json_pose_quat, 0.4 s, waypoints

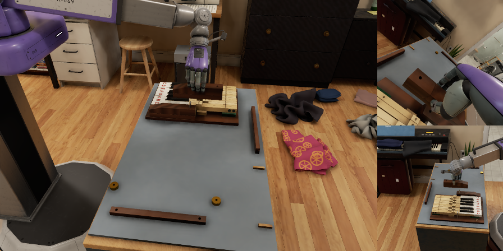R 640 116 170, 0 -1 -100, 4 -100 1, 29, tips 15 26 122, 21 69 123, 4 69 123, -13 69 120, -28 66 108. Base. Camera 699 -758 663, -9 79 -61, 99 12 0
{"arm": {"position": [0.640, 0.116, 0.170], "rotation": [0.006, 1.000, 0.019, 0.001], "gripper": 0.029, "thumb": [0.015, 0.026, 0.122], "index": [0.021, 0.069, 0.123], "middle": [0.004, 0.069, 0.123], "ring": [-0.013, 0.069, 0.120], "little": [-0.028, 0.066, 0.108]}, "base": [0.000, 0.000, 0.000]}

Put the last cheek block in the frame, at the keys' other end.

{"arm": {"position": [0.595, 0.255, 0.170], "rotation": [0.007, 1.000, 0.024, -0.003], "gripper": 0.014, "thumb": [0.016, 0.050, 0.113], "index": [0.021, 0.055, 0.120], "middle": [0.004, 0.063, 0.121], "ring": [-0.013, 0.064, 0.119]}}
